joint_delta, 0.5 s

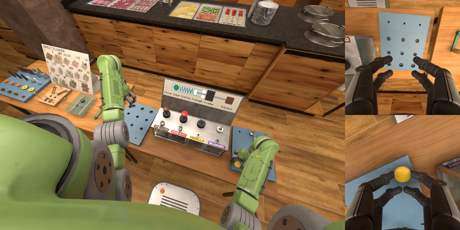R joints 18 -26 47 78 138 122 52, 391 -297 48, 0 0 -100, 38 92 0, 30, tips 18 -23 146, 18 24 146, -18 9 141, -18 -9 142. L joints 28 -4 80 34 125 142 4, 486 415 230, 0 0 -100, 4 100 0, 44, tips 18 30 146, 18 -30 147, -18 -30 147, -18 30 147. Torso joints 779. Base. Camera 100 21 833, 52 16 -84, 28 -96 0

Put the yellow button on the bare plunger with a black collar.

R486490559501449582452485t500512496i500482495m500497500r500503500 Lt500500500i500500500m500500500r500500500 B500500500
